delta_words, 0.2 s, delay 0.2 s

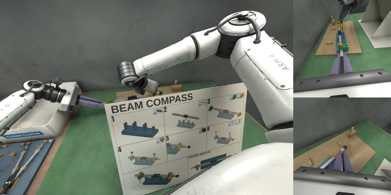R 40 343 442, 39 72 58, 82 1 -57, 6. L -239 391 380, 78 58 25, 30 1 -95, 10. Base. Head -25 42. Camera 463, 0 66 75, 100 0 0

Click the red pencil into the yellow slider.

R down 18 away 1 tipnear 1 close 6 L down 3 tipnear 1 tipright 1 close 10 B500500500
